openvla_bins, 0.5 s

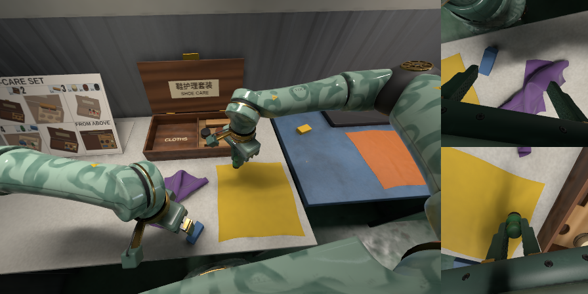R 56 42 533, 0 62 78, -58 -64 50, 20. L -131 191 416, 0 61 79, -94 -27 21, 110. Base. Head -12 52. Camera 1348, 0 -61 -79

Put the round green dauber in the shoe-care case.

128 128 128 128 128 128 0 128 128 128 128 128 128 255 107 121 94 128 128
